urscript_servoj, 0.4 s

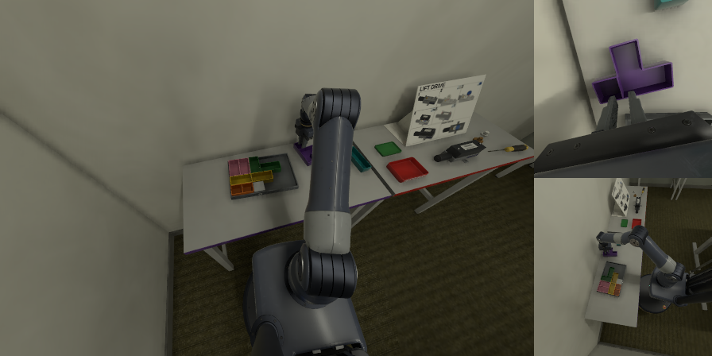R joints 12 60 54 0 66 59, 644 -122 70, -1 0 -100, -94 -33 1, 21. Torso joints 547. Base. Camera 14 143 712, 57 -8 -82, -13 -99 0
servoj([0.2057, 1.0516, 0.9385, -0.0001, 1.1558, 1.0312])
rq_move(206)
set_torso([0.547])
set_base([0.000, 0.000, 0.0000])

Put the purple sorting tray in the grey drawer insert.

servoj([0.2165, 1.0679, 0.9093, -0.0071, 1.1609, 1.0650])
set_base([0.000, 0.000, -0.0001])
